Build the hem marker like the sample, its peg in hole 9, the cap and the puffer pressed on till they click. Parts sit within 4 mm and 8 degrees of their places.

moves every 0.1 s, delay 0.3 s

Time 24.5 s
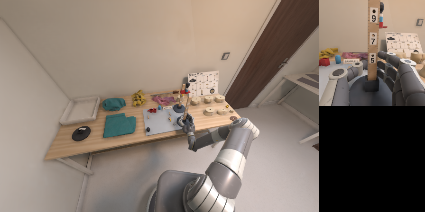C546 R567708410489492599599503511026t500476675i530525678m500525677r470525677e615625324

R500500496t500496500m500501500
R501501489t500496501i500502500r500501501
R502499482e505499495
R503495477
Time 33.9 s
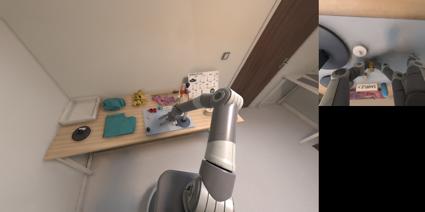C546 R533725412486594531403493478008t500481674i530607671m500513676r470607670e581586337

R500500500e514509498
R500496500r500496502
R500489500
R498479501500505501500
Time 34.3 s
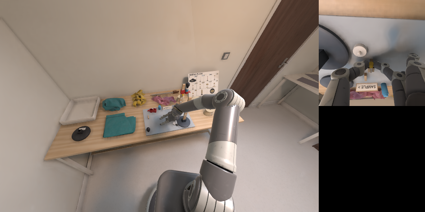C546 R533725412486594531403493478008t500481674i530605672m500513676r470598675e583588337

R496470502500513501500
R493464505500523501500e469464494
R489462507500533502500e455461494
R487461508500539503500
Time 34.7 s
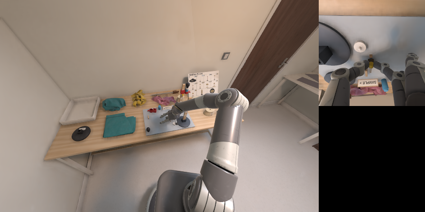C546 R533718413487594532402492484008t500481674i530603673m500513676r470595676e585586335

R488461509501541503500
R489461509502540502500
R487461509502540502500
R487462509502540502500
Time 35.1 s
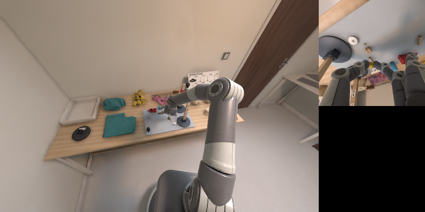C546 R529701416502593536407488535008t500481674i530603673m500513676r470595676e570570332

R490463509502540501500e471497500
R495466509502540500500e473502503
R501472509503540500500e475507506
R507478509503540500500
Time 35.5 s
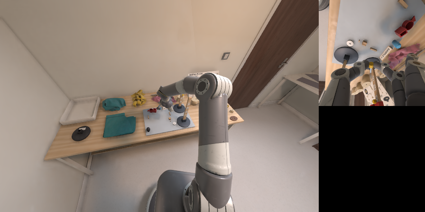C546 R524684420520593532446483582008t500481674i530603673m500513676r470595677e554563329

R514483508503540499500
R522488508503540498500
R528493508503540498500
R535499507503540498500
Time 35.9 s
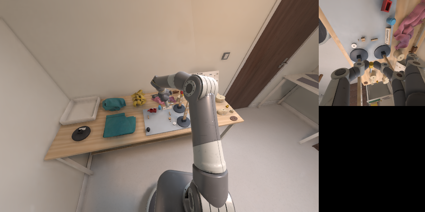C546 R526672423535592518504479598008t500481674i530603673m500513676r470595677e544565331

R542504506502539497500
R544506506502537497500
R540507505502534497500
R536506504501530497500
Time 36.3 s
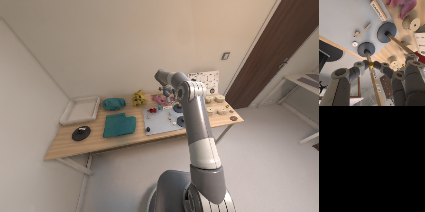C546 R542670426543590494566473571008t500481674i530603673m500513676r470595677e539579339

R529505503500523497500
R522504503500517498500
R518503502500514498500
R514502500500511499500
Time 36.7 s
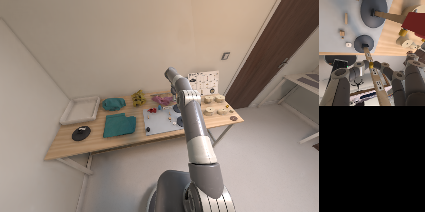C546 R558672428539589477589469533008t500481674i530603673m500513676r470595677e541598347

R508503499500507499500
hold
hold
hold
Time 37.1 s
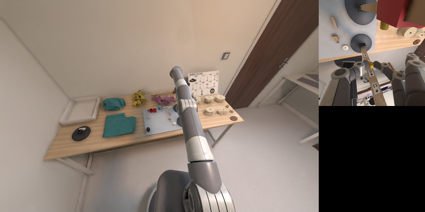C546 R563673428536589471593468518008t500481674i530603673m500513676r470595677e543612350

hold
hold
hold
hold
R501499500500499500500e501490499
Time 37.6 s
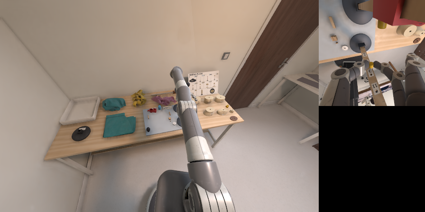C546 R564673428536588471593467517008t500481674i530603673m500513676r470595677e544615350

R501498499500498500500
R502498496499498500500
R502498493500498500500
R502499491
R501498487
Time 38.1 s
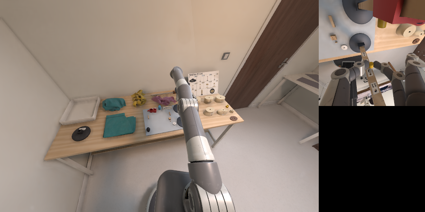C546 R564673428537588471593467519008t500481674i530603673m500513676r470595677e544611350

R502500485
R503500485
R502500487
R502499491
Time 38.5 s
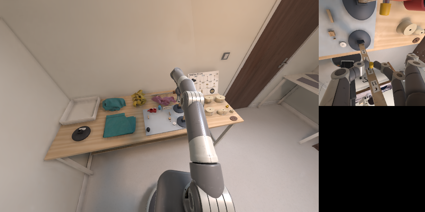C546 R565673423538588472592467520008t500481674i530603673m500513676r470595677e546596347

R501499496
hold
hold
R501500498
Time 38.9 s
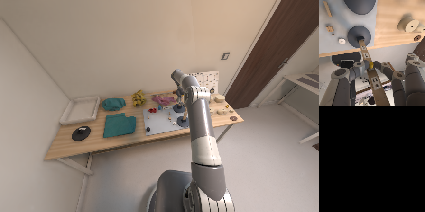C546 R566673418538588472592467520008t500481674i530603673m500513676r470595677e549586343

R501500496
R501499495
R501500495
R501500496
R501500497
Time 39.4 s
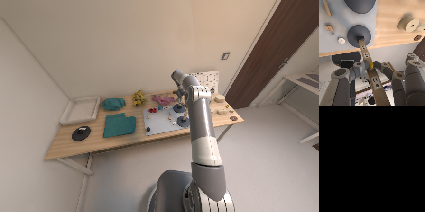C546 R566673417537588472592467520008t500481674i530603673m500513676r470595677e549585342

hold
hold
R500500501
R500501503t500512495i500503498m500482492
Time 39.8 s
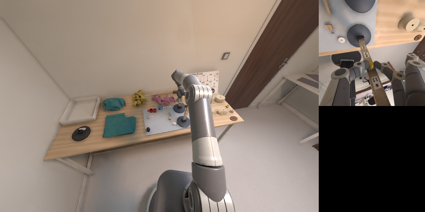C546 R566673416537588472592467520008t500481674i530603673m500513676r470595677e550583342

Rt500504499i500501499m500494498
R500500499t500499500i500501500m500501500
Rt500498500m500502500
R500500500t500497500m500502500
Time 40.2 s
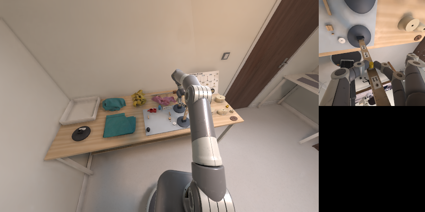C546 R566673417537588472592467520008t500481674i530603673m500513676r470595677e549585342

hold
Rt500498500i500502499m500503500r500504498
Ri500506497m500504500r500509496
R500500501t500496500i500510493m500506500r500515492
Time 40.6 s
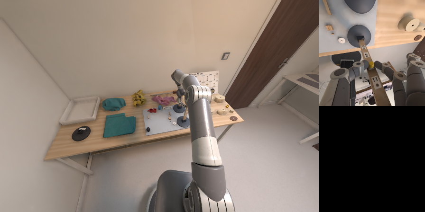C546 R566673417537588472592467520014t500479675i530603673m500516677r470595677e549585342

R498499508500499500500t500496501i500513491m500507501r500516490
R492498515500496500500t500496501i500509493m500506501r500517488
R476495513500485502500t500497501i500506495r500513490
R461491506499473504500t500495500i500510491m500505500r500510492
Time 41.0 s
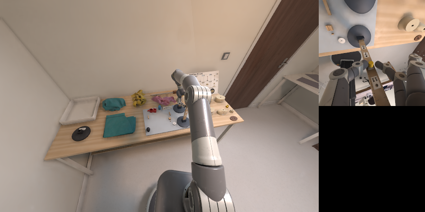C546 R566673418537588472592467520019t500477675i530608670m500519677r470603673e549585343

R450486499499464504500t500489500i500510491m500511500r500506495e489463482
R446487496499459505500i500512490r500504497
R446488496498458506500i500509493
R447490497498458505500i500508493
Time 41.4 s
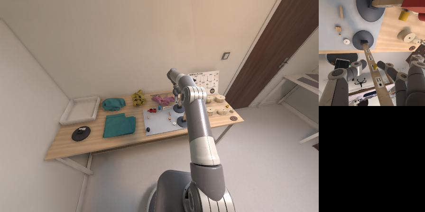C546 R556671422540589479586471541029t500473676i530613666m500526678r470620660e544584342

R450496500497459504500i500503497
R455503504496459504500
R459511509495459503500
R463518512495459502500e504509506
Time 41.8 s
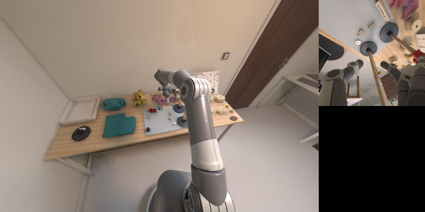C546 R532666421539592503545477586048t500463676i530624658m500535678r470625657e541569333

R466526515495459502500
R470533519495459501500
R475540524495459500500
R477546527495459499500
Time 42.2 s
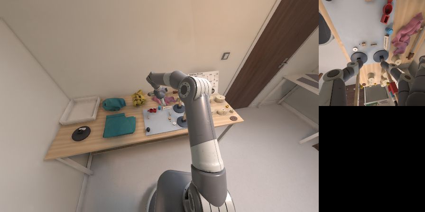C546 R513670425529594519484485598049t500463676i530625657m500535678r470625657e540568333

R479549528496460499500
R481548527497462498500
R485541524498467498500
R489533519499474498500
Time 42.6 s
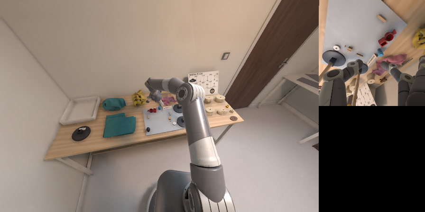C546 R500686434515596524428494570049t500463676i530625657m500536678r470625657e539583341

R493522513500483499500
R496514508500490500500
R499506504500495500500
hold
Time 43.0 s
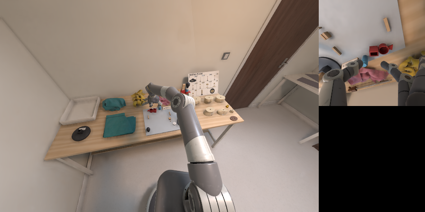C546 R492704444506597525403499525049t500463676i530625657m500536678r470625657e535603347

hold
hold
hold
R501509499
